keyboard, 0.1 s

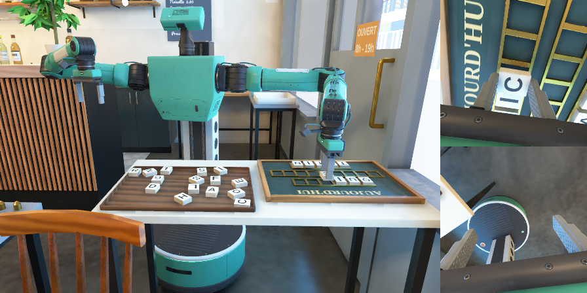R -533 175 1215, 0 100 0, -90 0 43, 110. L 352 376 914, 0 100 0, 4 0 100, 43. Base. Camera 429, 0 30 95, 100 1 0

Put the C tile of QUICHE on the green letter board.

L> f4 s1 x9
